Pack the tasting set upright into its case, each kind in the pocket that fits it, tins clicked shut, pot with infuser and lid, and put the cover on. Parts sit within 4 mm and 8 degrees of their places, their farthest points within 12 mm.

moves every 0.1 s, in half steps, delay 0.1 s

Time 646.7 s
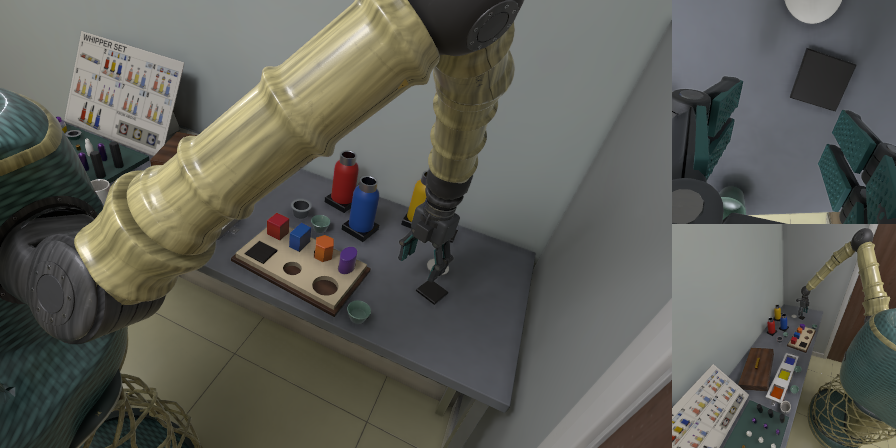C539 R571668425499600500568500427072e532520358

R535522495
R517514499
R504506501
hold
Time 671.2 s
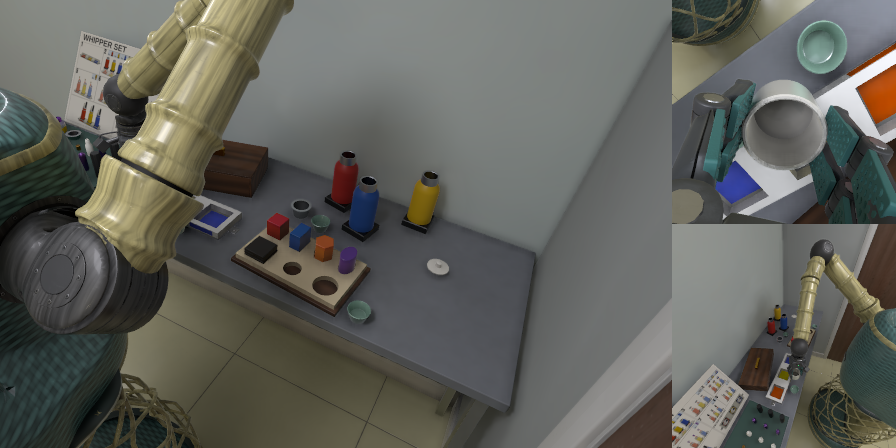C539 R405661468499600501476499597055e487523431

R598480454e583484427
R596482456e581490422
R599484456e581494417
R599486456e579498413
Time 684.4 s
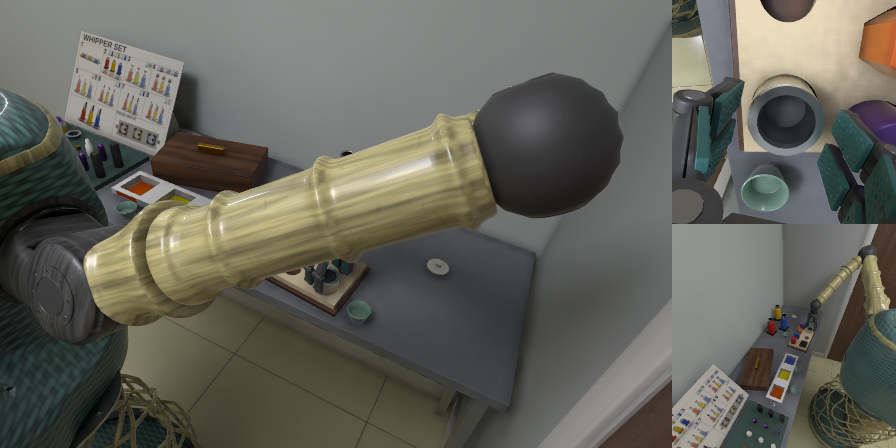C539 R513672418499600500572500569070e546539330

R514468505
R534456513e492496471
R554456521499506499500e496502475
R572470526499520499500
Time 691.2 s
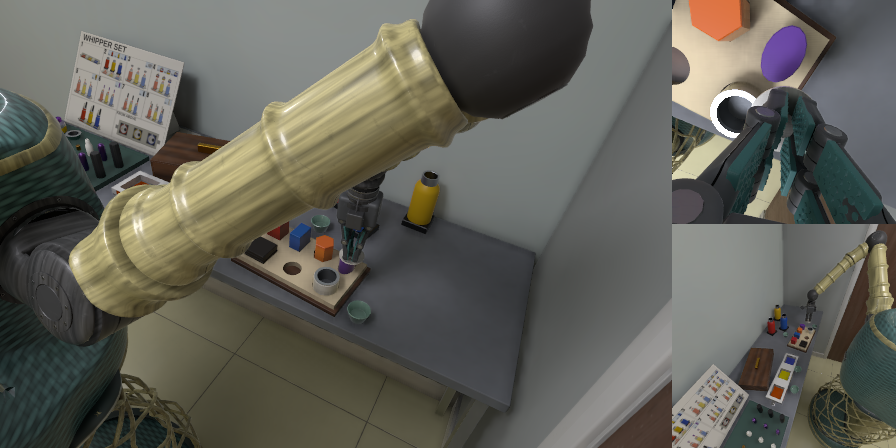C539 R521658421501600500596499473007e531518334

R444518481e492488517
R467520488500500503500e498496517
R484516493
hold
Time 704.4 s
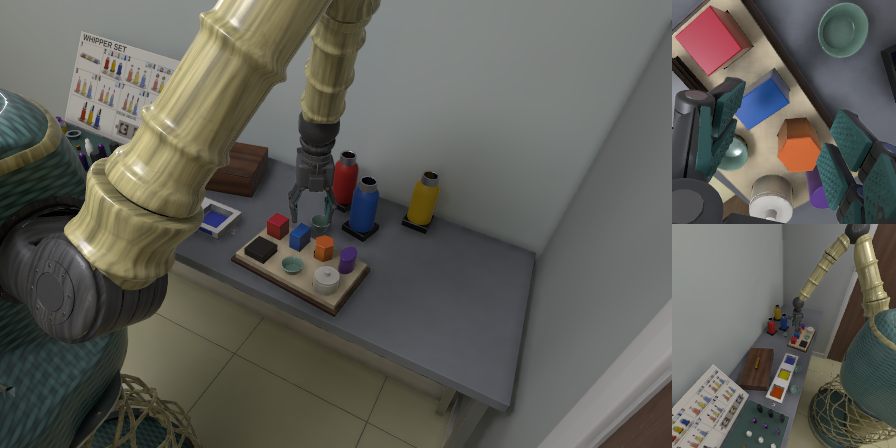C539 R503660456499600499600501505069e503504388

R511508532501536499500e483506536
R510508534500536500500
R511508535500536500500
R511510532500536500500
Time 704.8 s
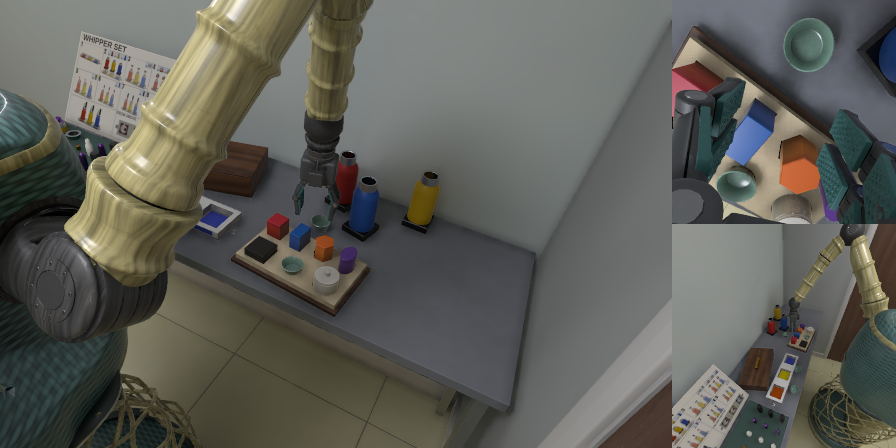C539 R505662463499600500597500477069e499505397

R511510532500536500500
R511512535500532500500
R512516536501526499500
R511520529501516499500
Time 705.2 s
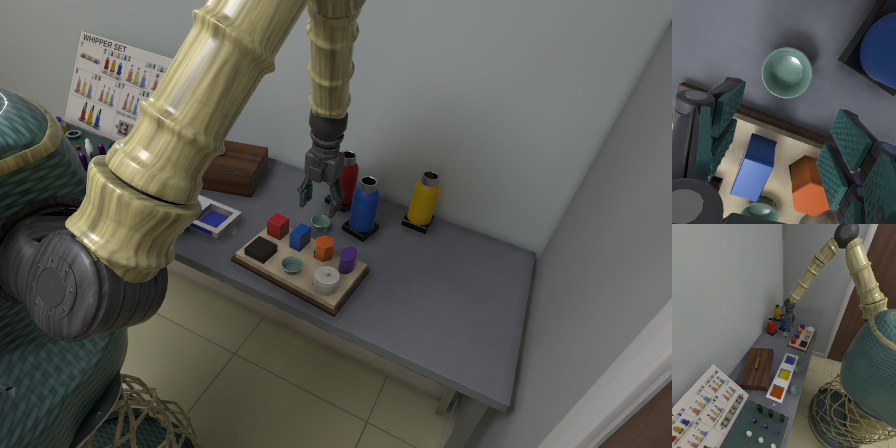C539 R508665471500600499588500453069e496508405

R506518520
R502510510
R500502503
hold
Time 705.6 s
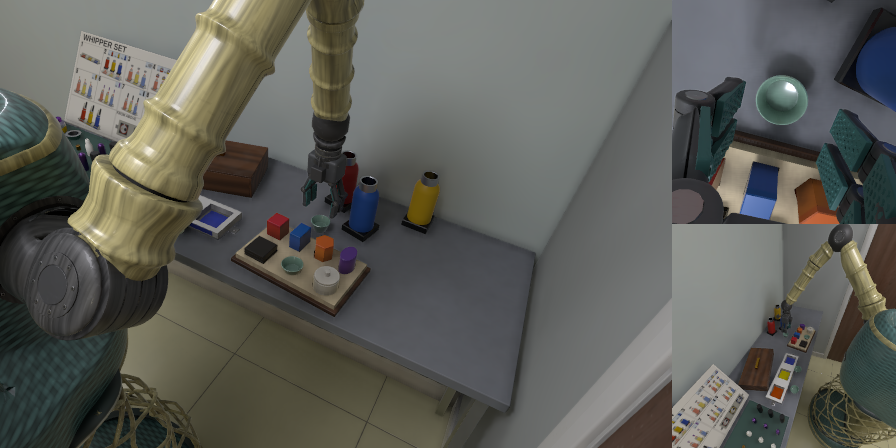C539 R509668475500600500586500449069e496510409

hold
hold
R500510500
R499520501
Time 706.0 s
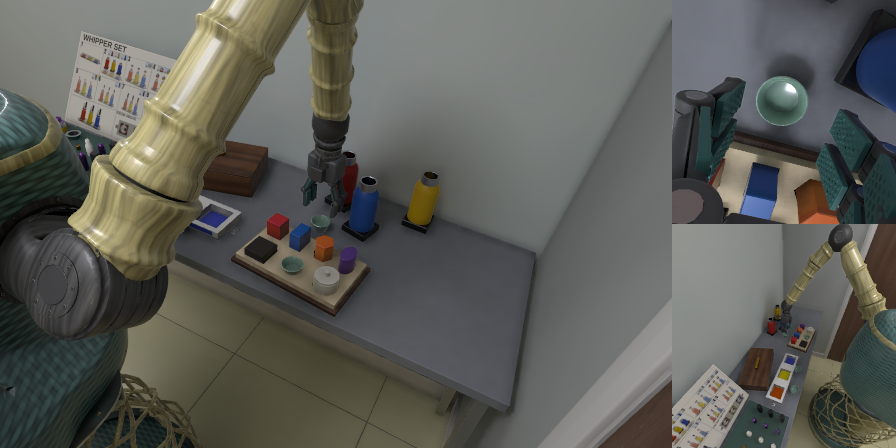C539 R509668475500600500586500449069e496511409

R497536503
R497546503
R499540501
R500530500
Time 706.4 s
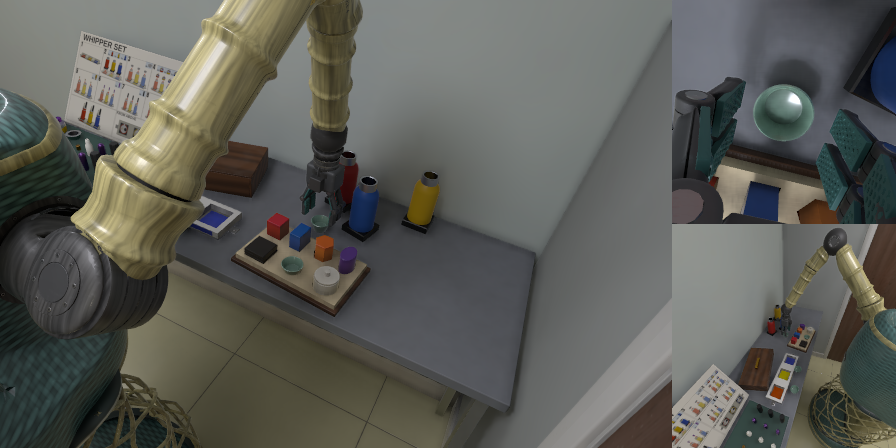C539 R509677475500600500586500449069e497516415

R500522500501500501500
R499518501
R500510500500500500500
hold
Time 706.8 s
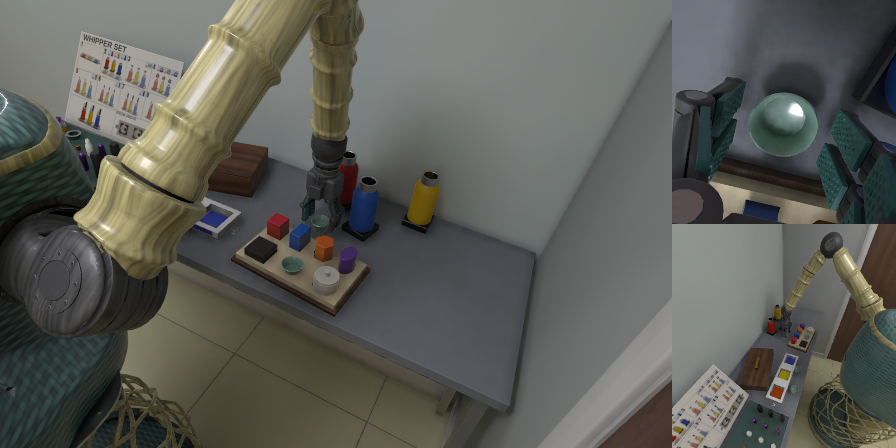C539 R509681475500600500586500449069e498518418

hold
hold
hold
R499500501500500500470
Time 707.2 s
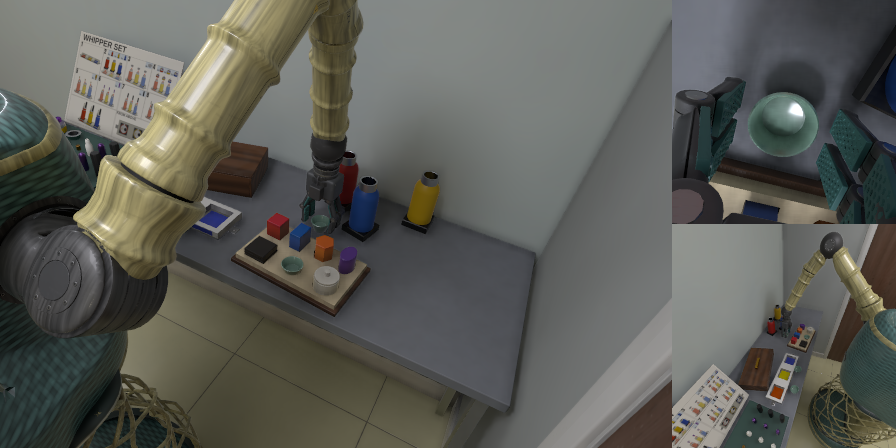C539 R509681475500600500586500449069e498518418

hold
hold
hold
hold
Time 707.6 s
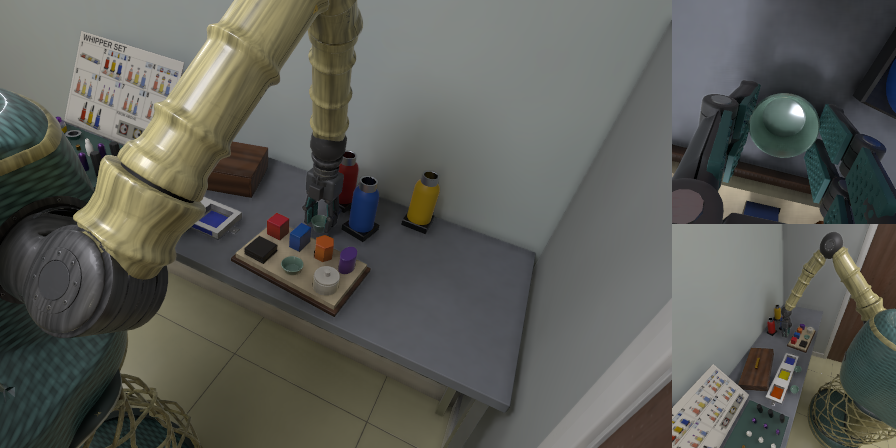C539 R509681475500600500586500449048e498518418

hold
R500492500
R500482500
R498462496
R495440487
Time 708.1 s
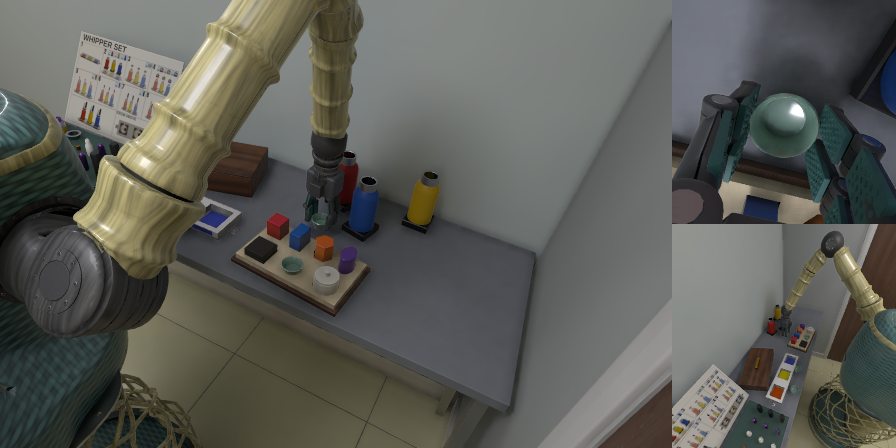C539 R509677475500600500586500449048e497515415

R489426473e490450438
R484418455e486444424
R480422440e480440416
R475434424
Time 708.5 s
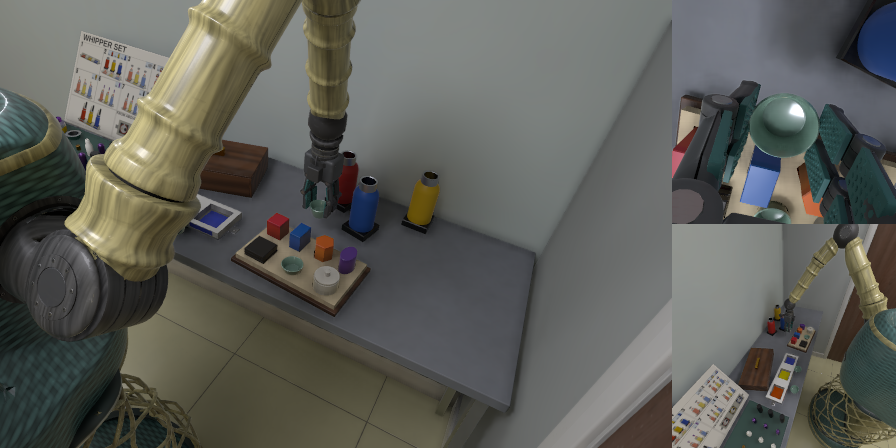C539 R506660466500600501586500449048e493503399

R469452413
R466470405
R467494403
R467516403
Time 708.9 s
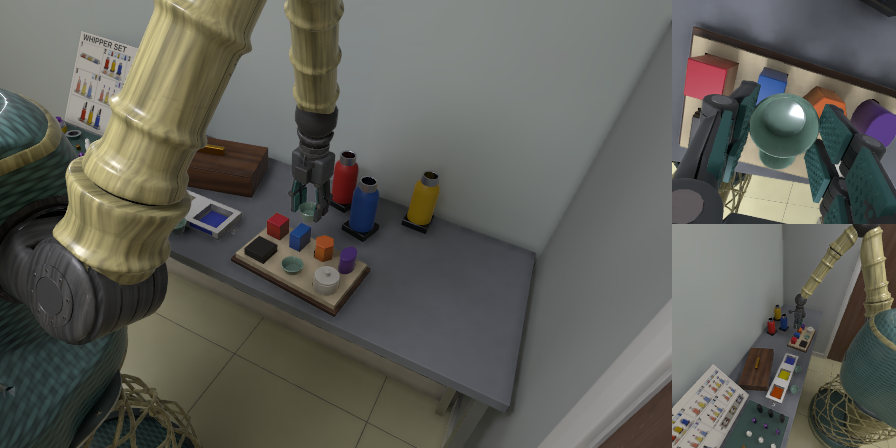C539 R499653446500600501586500449048e487493383

R470536415
R475548436499500501500
R483550457
R492538479
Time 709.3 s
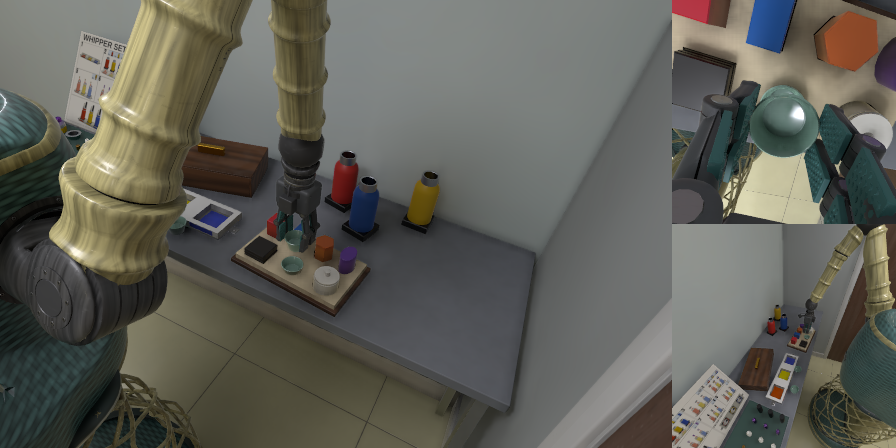C539 R494662431499600500586501448048e485493386

R497524492
R499508499
hold
hold
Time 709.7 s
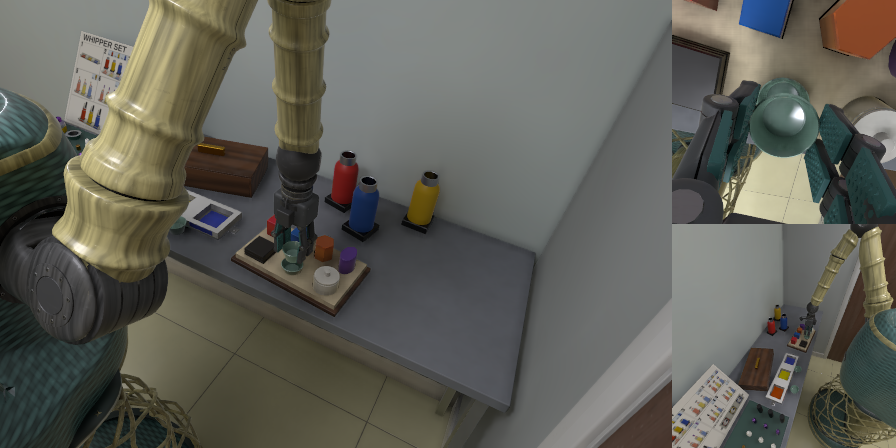C539 R494665429500600500586500448048e485495389

hold
R499510501
R499520501
R499528501
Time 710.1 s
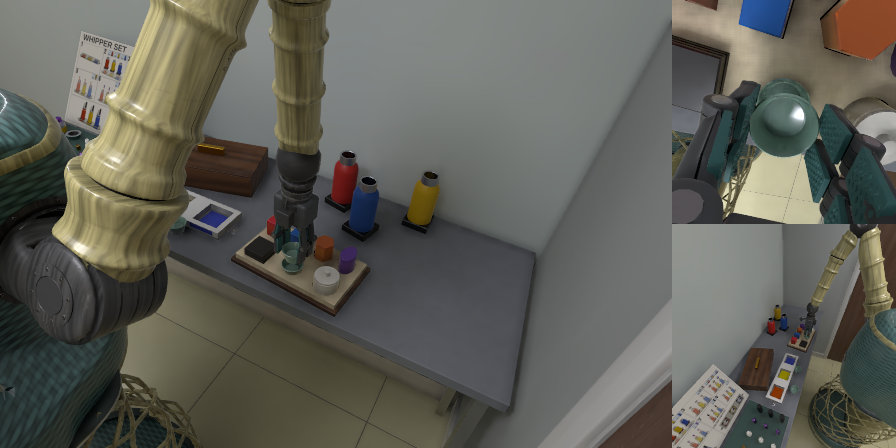C539 R493668430499600500586500448048e486496392

R499528501
R500524500
R500520500
R499518499
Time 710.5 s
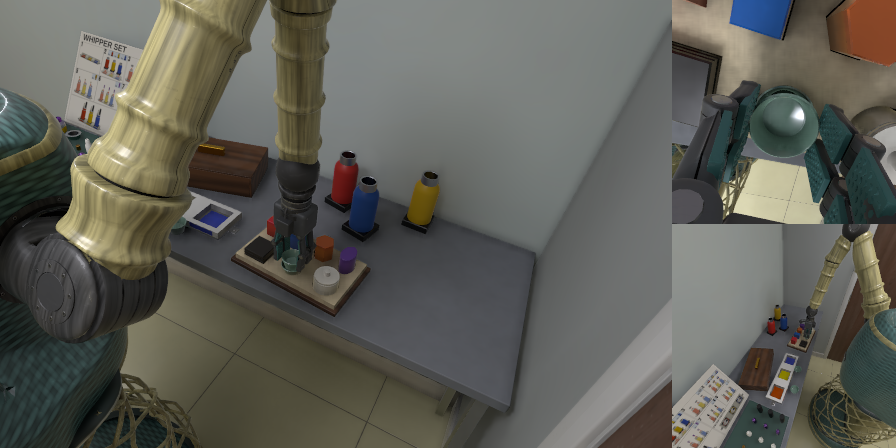C539 R493673430500600500586500448048e487500399

R500514500
R500508500
hold
hold
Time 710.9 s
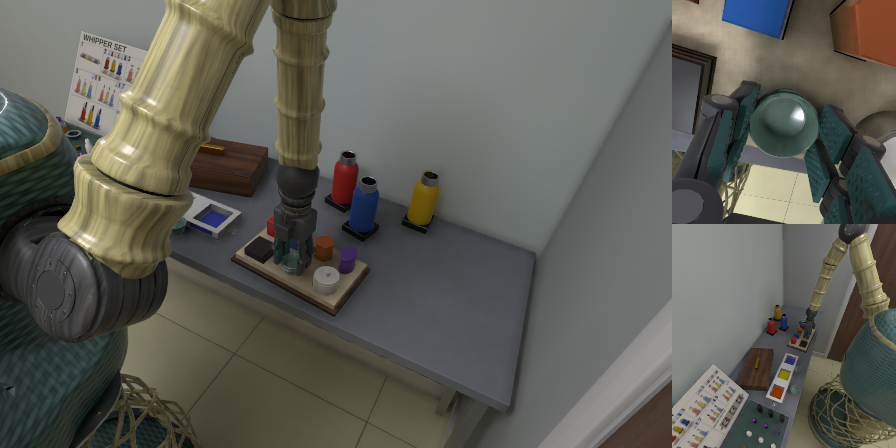C539 R494675430500600500586500448048e487501402

hold
Re510502493
Re519502485
Re524504484
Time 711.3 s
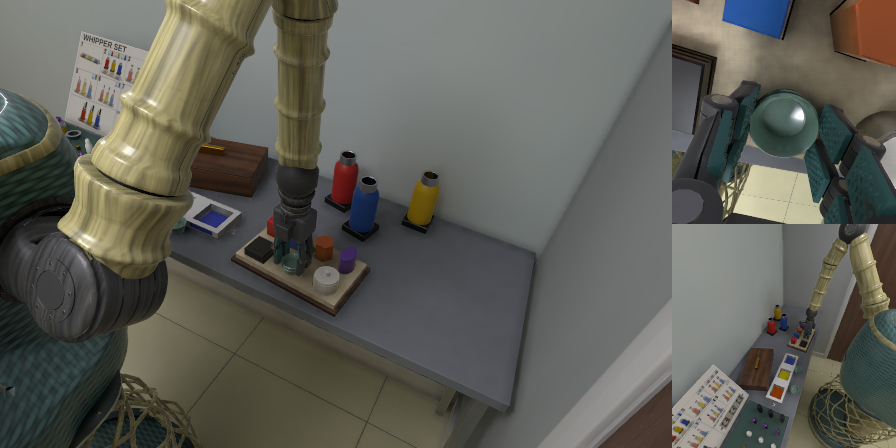C539 R494675430500600500586500448048e489501400

Re525504482
Re526504484
Re529506481
Re532508478
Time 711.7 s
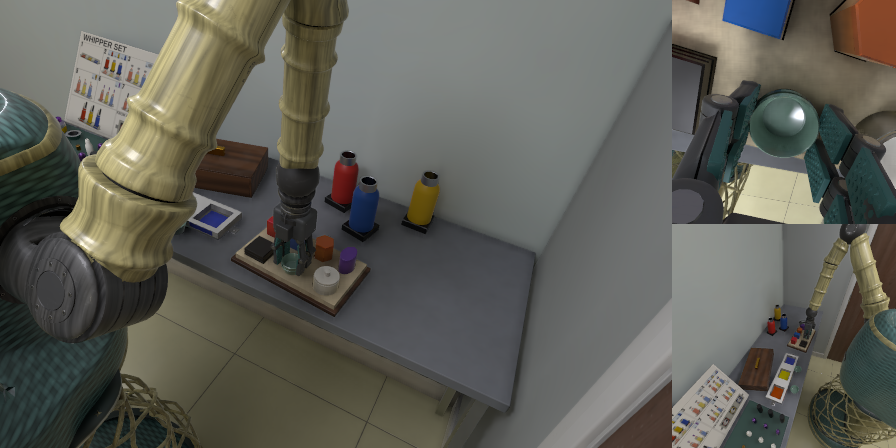C539 R494675430500600500586500448048e494502396

Re535508475
Re539510473
Re543514469
Re548516466
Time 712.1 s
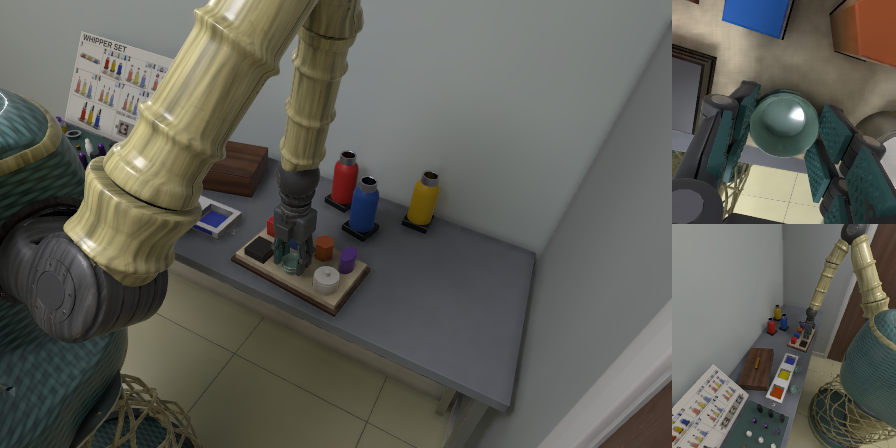C539 R494675430500600500586500448048e503504390

Re555520461
Re559526457
R499498501e565532451
Re568538448
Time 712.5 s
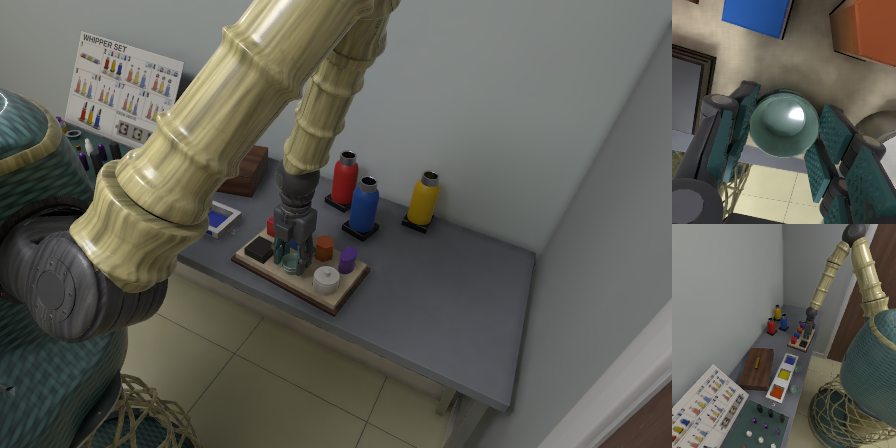C539 R493675430500600499586500449048e516510381

Re569544447
R500500500e572550444
Re572556444
R500500500e565558448
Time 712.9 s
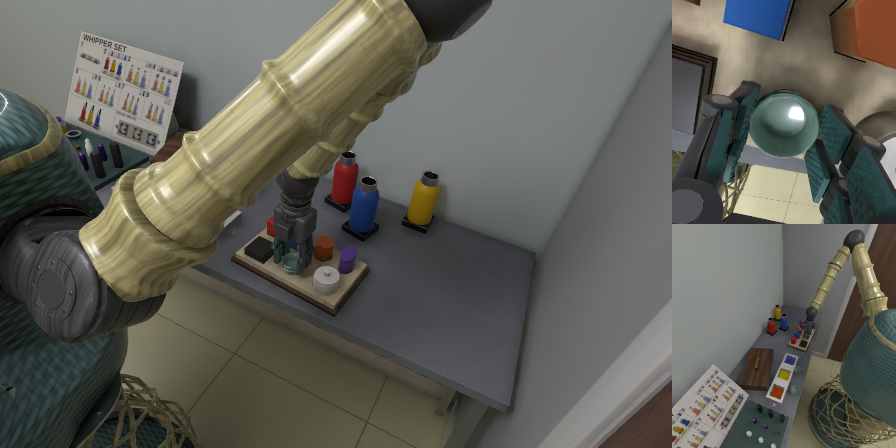C539 R493675430500600499586500449048e531521369

Re541538468
hold
hold
hold
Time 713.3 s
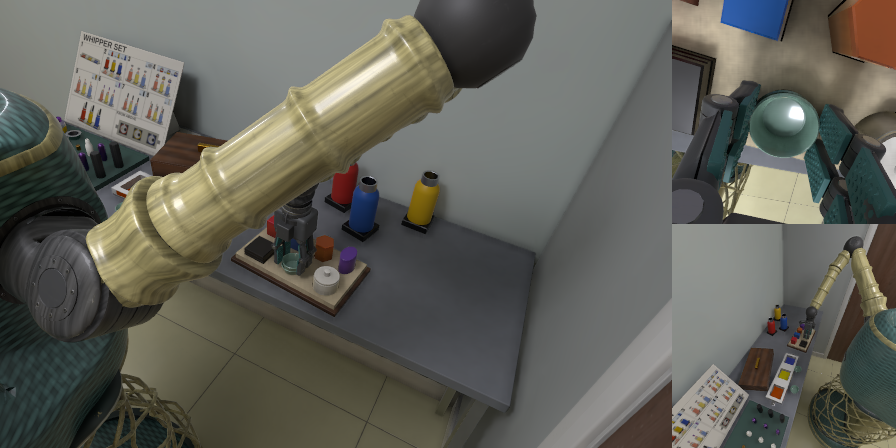C539 R493675430499600499586500449048e536526365

hold
R501500499500502500520
R500500500
hold
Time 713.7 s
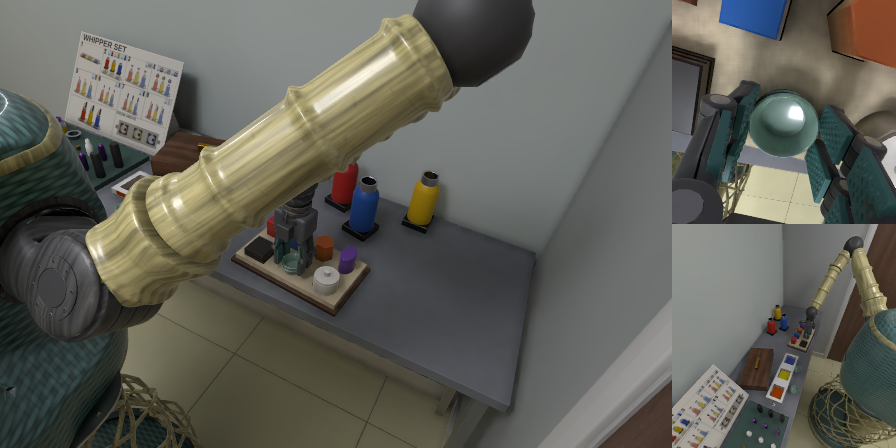C539 R494675430500600499586500448066e536526365

hold
R500498500
R499488501
R493476502
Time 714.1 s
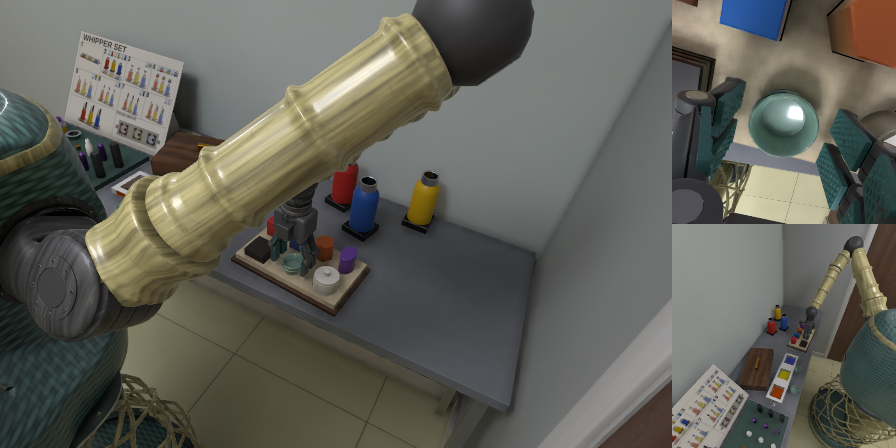C539 R494674430500600499586500448068e536525364

R479460508
R462448517501500499500e480474489
R440446526504500498500
R420448532507500498500
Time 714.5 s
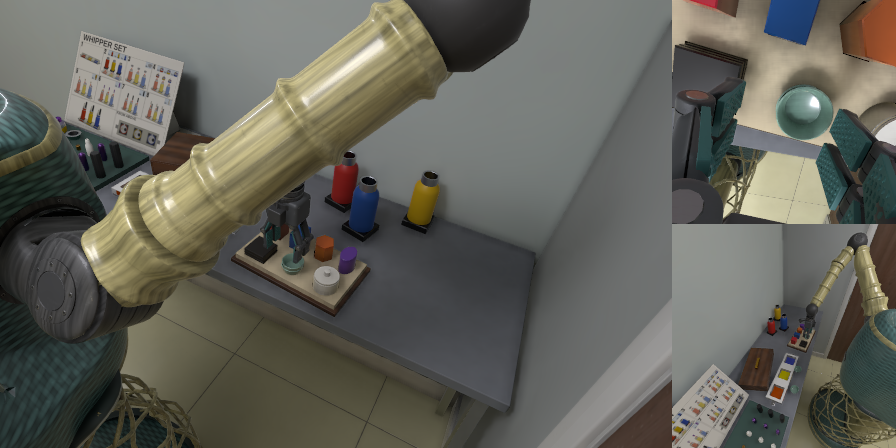C539 R486664433500600501586500448068e531519363

R411458537510500495500e437450556
R405466540510500495500e429450567
R404474541510498495500e420454573
R402482543510498495500e411458578
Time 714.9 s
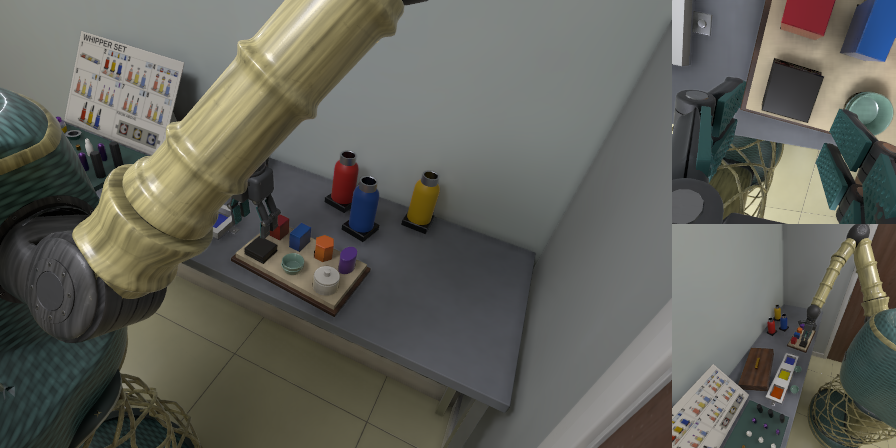C539 R466656442505600508586499448068e514507378

R401492541511500497500e401462582
R398500541511500497500e390466586
R399510540511500497500e381474586
R401518539511500497500e374484588
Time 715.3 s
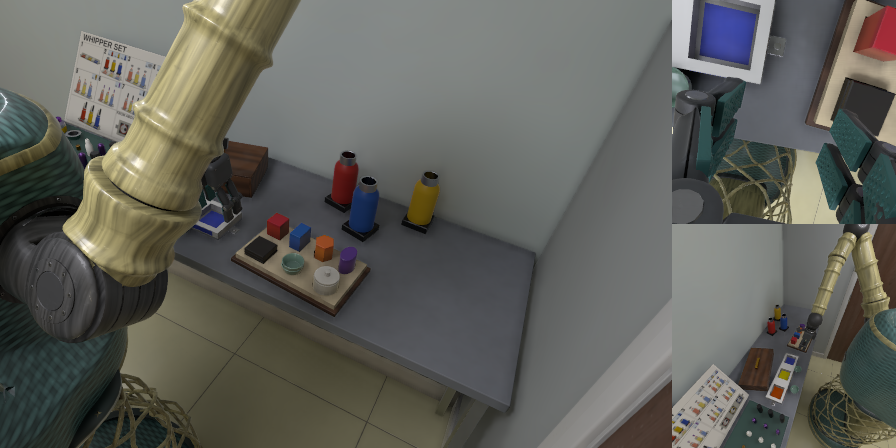C539 R444656450510598516585500448068e489499397

R404526538510500495500e374492585
R405530540510500495500e375504580
R415532535508500497500e396514570
R429532529506500500500e420518562
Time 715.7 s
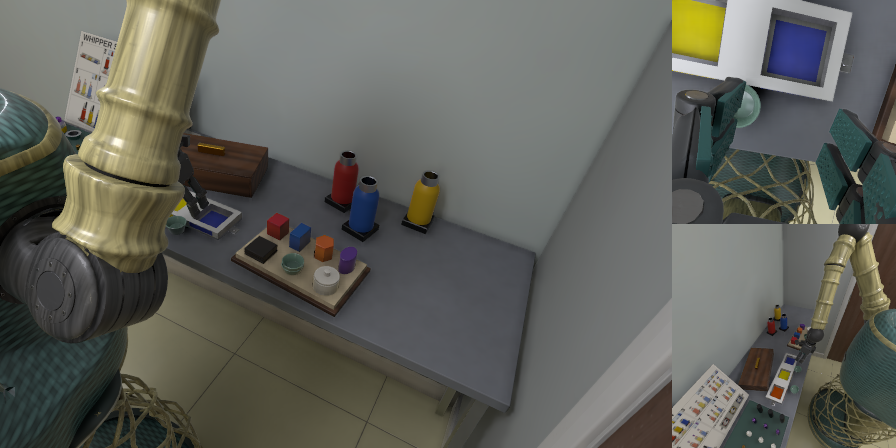C539 R424663459515596522585499448068e462500414

R454530520e448520547
R473524511
R489514503
hold
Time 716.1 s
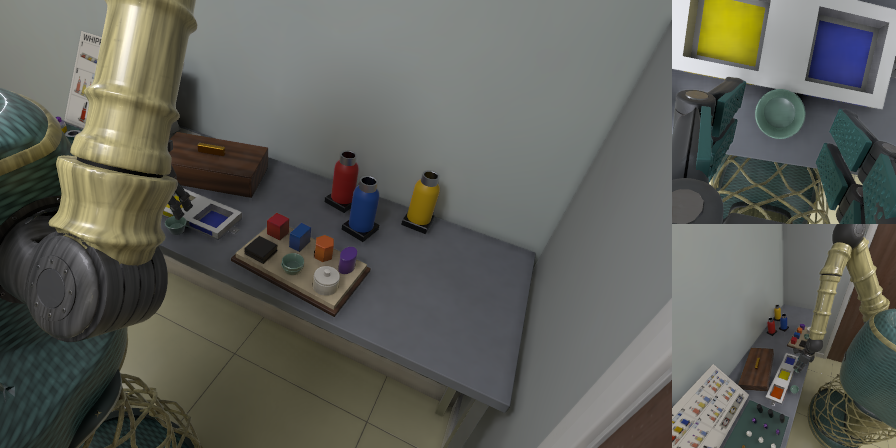C539 R418668462515596523585500448068e454503422

R500500500
hold
R499502501
R501508501
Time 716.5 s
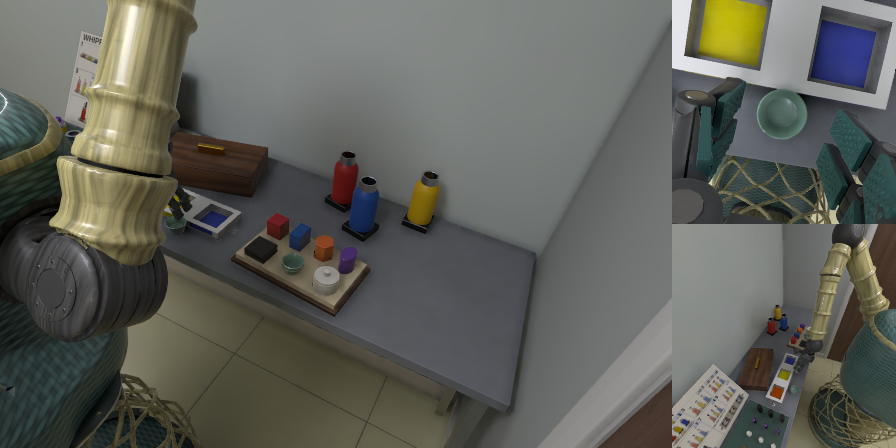C539 R417668462514596524585500448068e454503422

R503518500
R503534500
R501546499
R500542500
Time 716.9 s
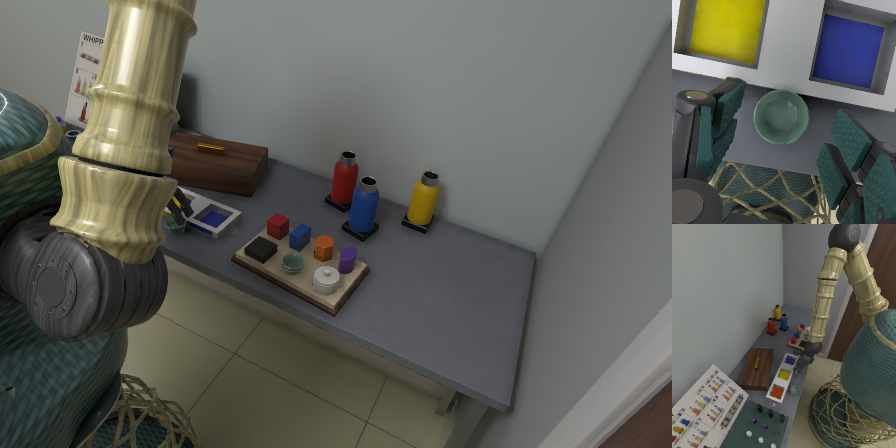C539 R418675462514596524585500448068e452508428

R500532500
R501524499
R500518500
R500510500
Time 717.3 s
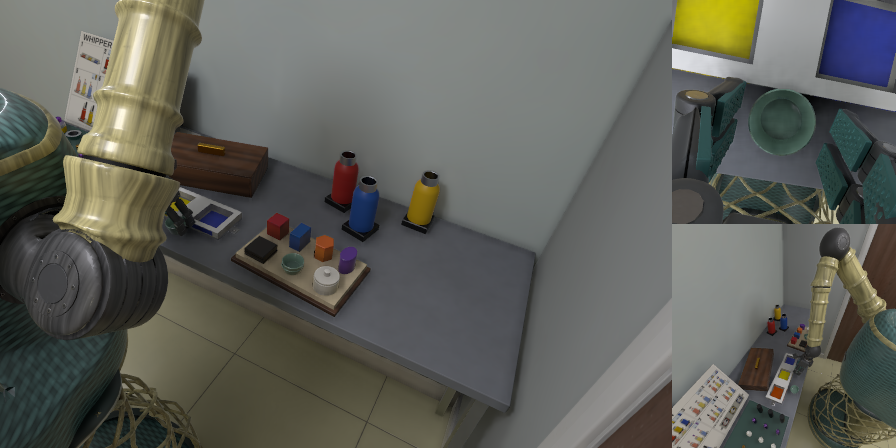C539 R418681462514596524585500448068e453513434

hold
hold
hold
R500500500500500500470
hold
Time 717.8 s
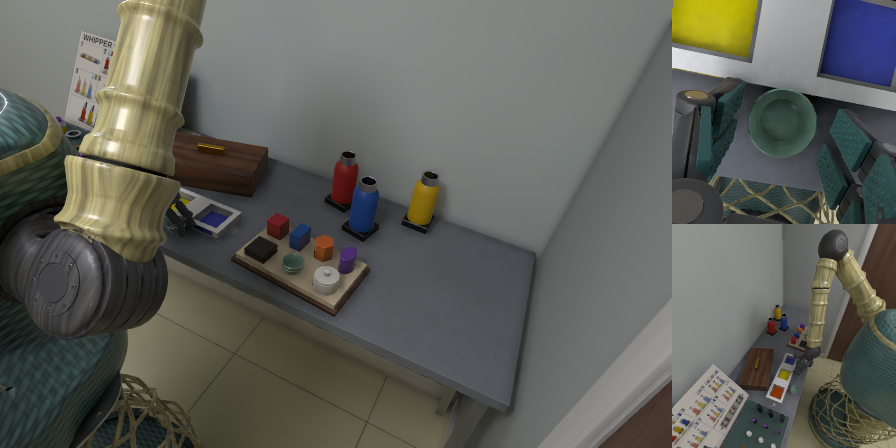C539 R418681461514596524585500448068e453514434

hold
hold
R499498501
R499488501
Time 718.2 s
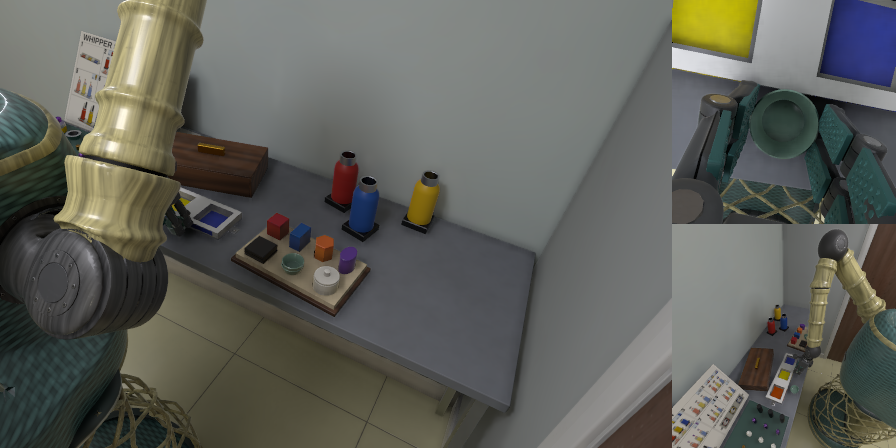C539 R418681461514596524585500448049e453513434

R503476500500498500500
R514456500500494500500
R526442502500488500500
R541450503500476500500
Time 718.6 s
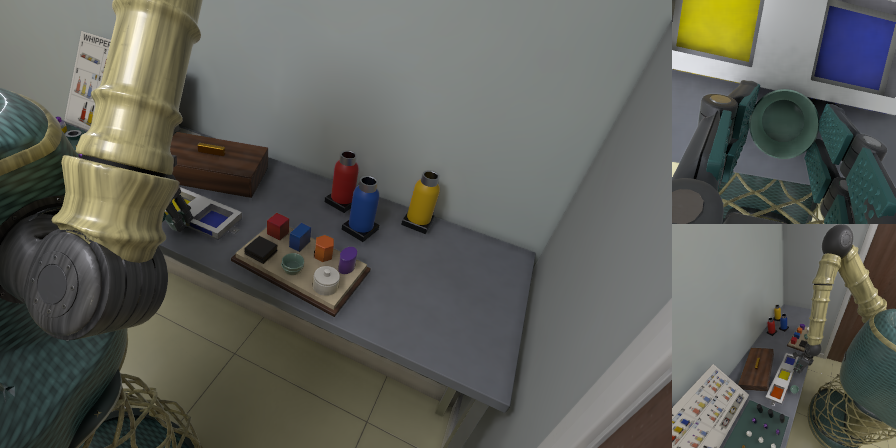C539 R420674462513596524587500451049e454505425

R552468503500468500500
R555478505501464499500
R554482504501464499500
R551484501500464497500
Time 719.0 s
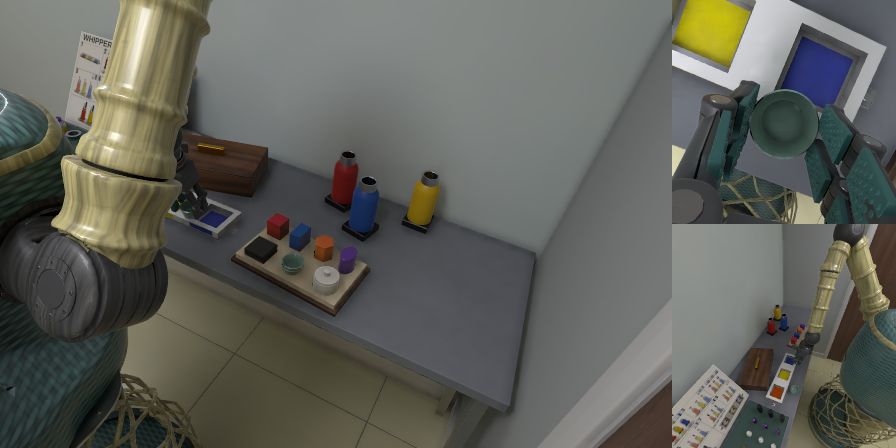C539 R431667463507596527596501474049e465500414

R551484498500464497500
R552486494501464499500
R552488488500466500500
R553490484499466499500
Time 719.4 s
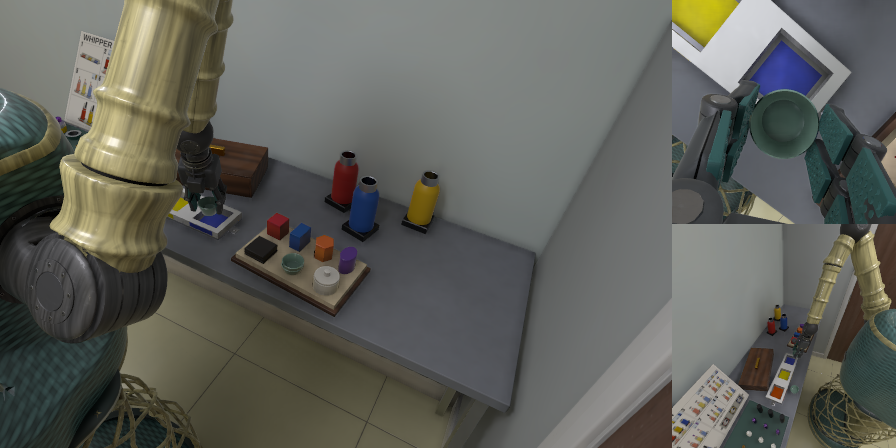C539 R443664462499596528600501501049e469496406

R550490481500464497500
R547492479500464497500
R550494476499464499500
R552494474499464499500
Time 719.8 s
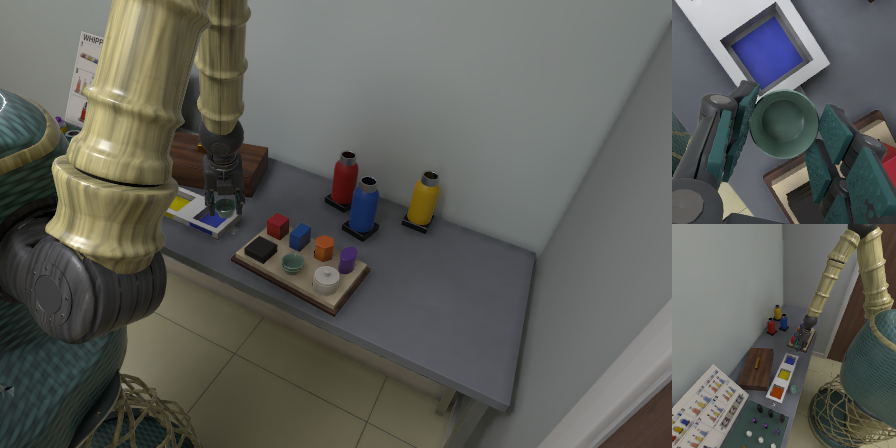C539 R454662458492596527596500529049e466493401

R547494473500464497500e518496481
R546496472501464499500e529498478
R549498469500464500500e519498482
R546498469499464499500e517498485
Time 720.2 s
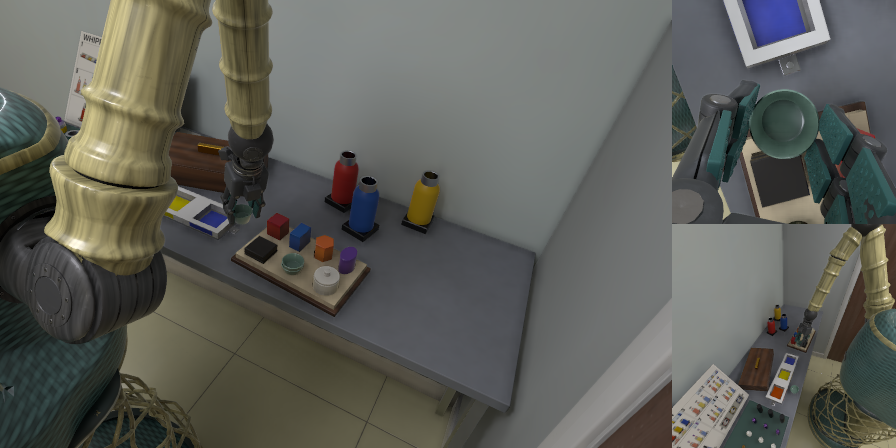C539 R465661451484596524584500555049e471492396

R543496469499464499500e517498485
R543498466499466499500
R547498462499466499500e508500491
R558500456499468499500e507500493
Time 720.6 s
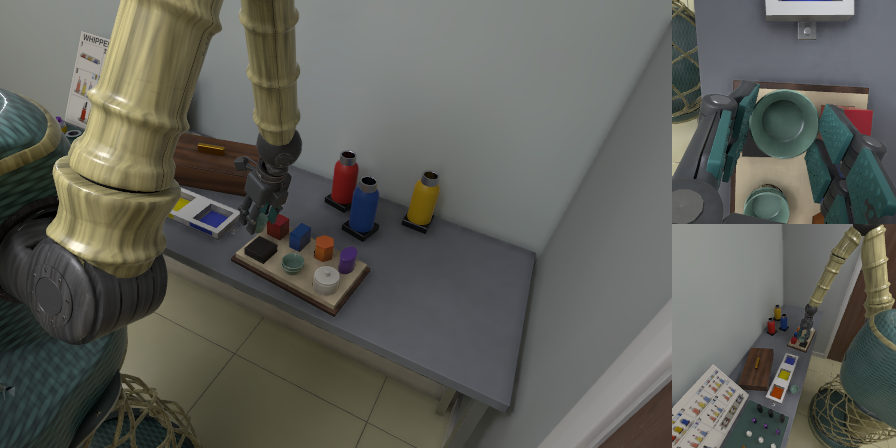C539 R475660444479596518566500576049e475492392

R568500448500472500500e500500500
R569504447500484500500e496502510
R564508453e506506508
R546512466
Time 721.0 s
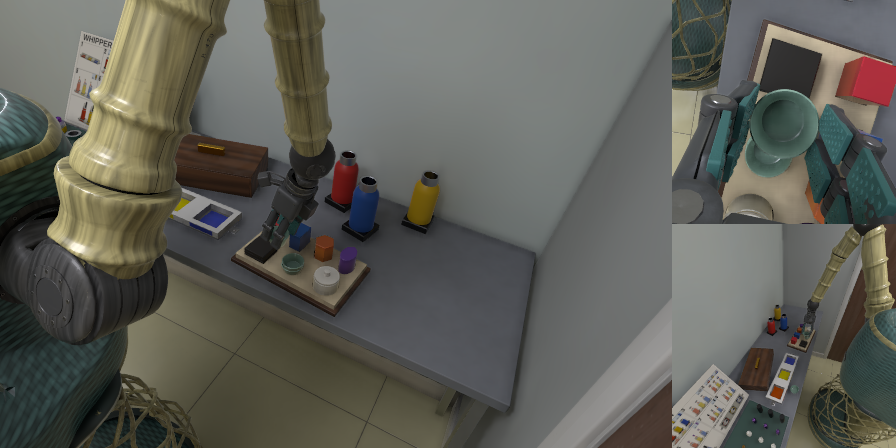C539 R489660433475596515552500586049e478493392

R526514481
R512512493
hold
hold
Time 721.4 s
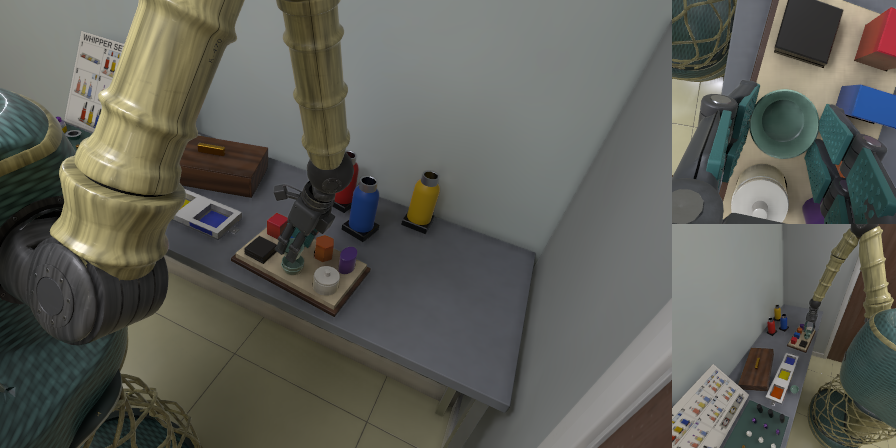C539 R495663429476596514552500585049e481494392

hold
hold
hold
R499508501
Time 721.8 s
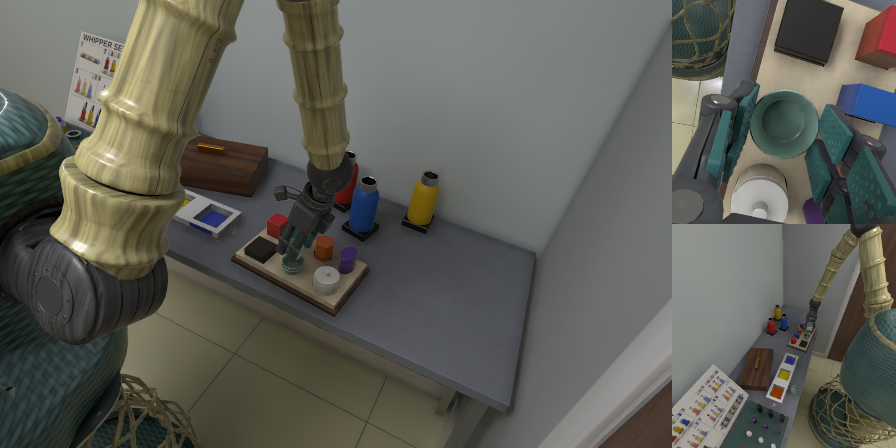C539 R495663429476596514552500585049e481494392

R497518503
R500526503
R502530504
R499526501
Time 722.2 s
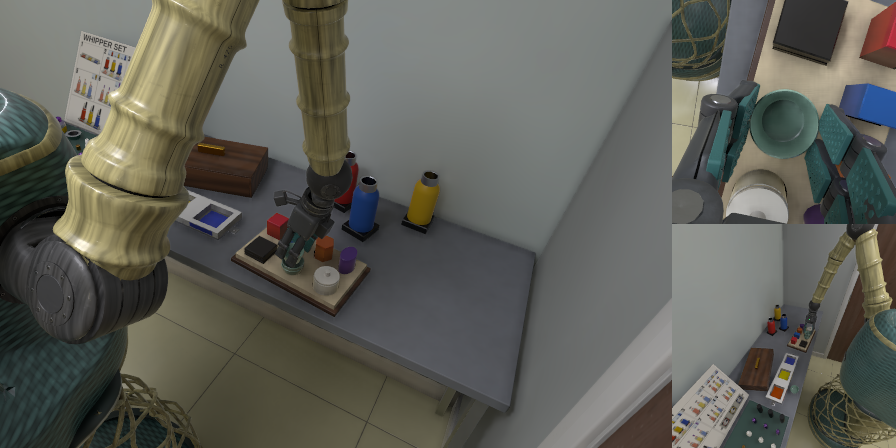C539 R495668430476596514552501585049e487498395

R500520500
R499516499
R500514500e524512498
R500508500
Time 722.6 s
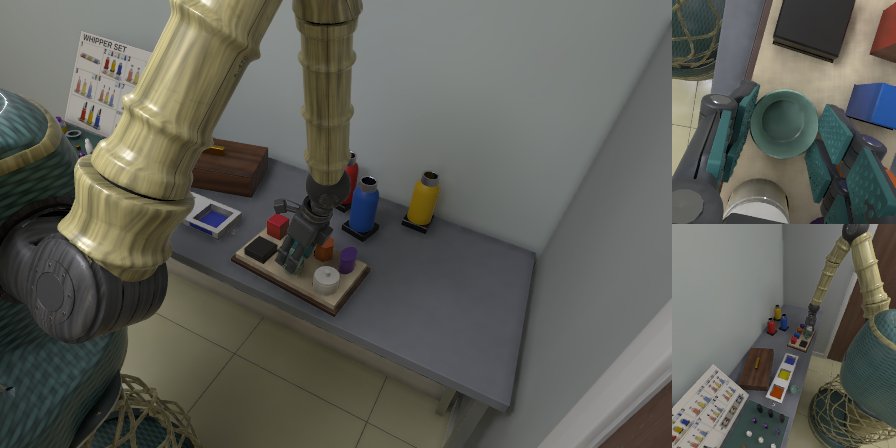C539 R495672430476596514552500585049e493501395

hold
hold
R499500501
R499500501500500500519
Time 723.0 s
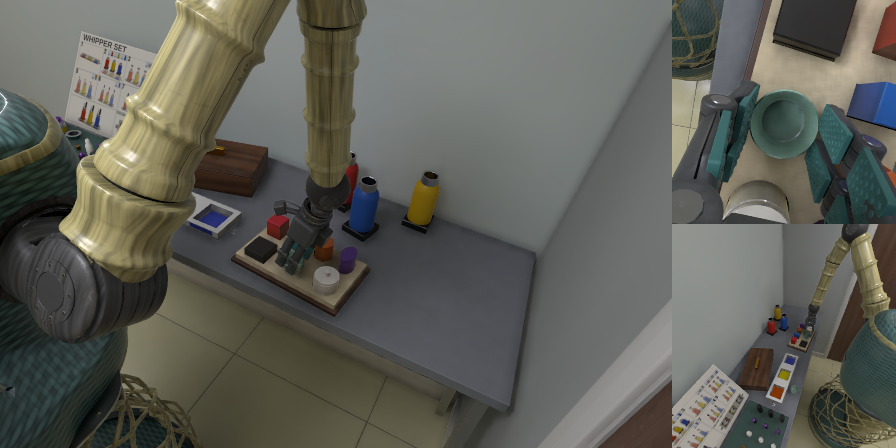C539 R495673430476596514552500585049e493501395

hold
hold
hold
R500498500
R500486500
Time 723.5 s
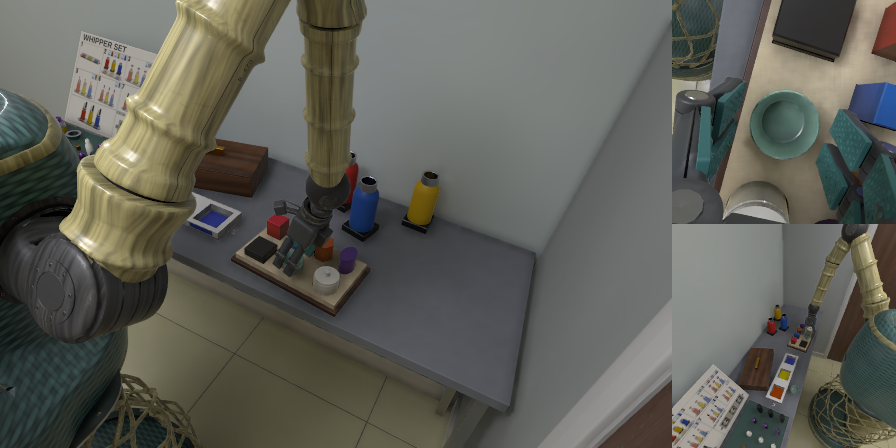C539 R495673430476596514552500585068e493501395

R499472501
R494452503
R489438512500502500500e420460486
R474442536504508498500e426466485
